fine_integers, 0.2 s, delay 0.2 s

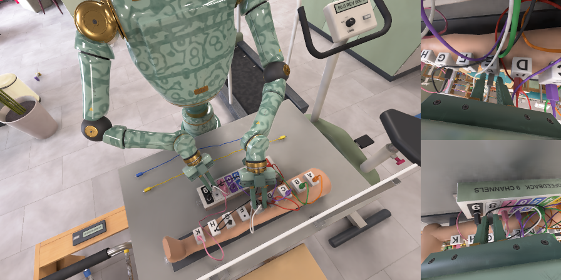R 449 -110 80, 68 18 -71, -26 97 0, 11. L 598 6 136, 72 -27 -64, 35 94 -1, 23. Base. Camera 716 -163 825, -52 15 -84, 40 91 -9
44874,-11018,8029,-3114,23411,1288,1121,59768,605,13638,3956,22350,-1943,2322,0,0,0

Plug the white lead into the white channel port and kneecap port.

46484,-10404,7653,-3103,23401,1274,21,59824,626,13587,3952,22357,-1943,2322,-16,1,1
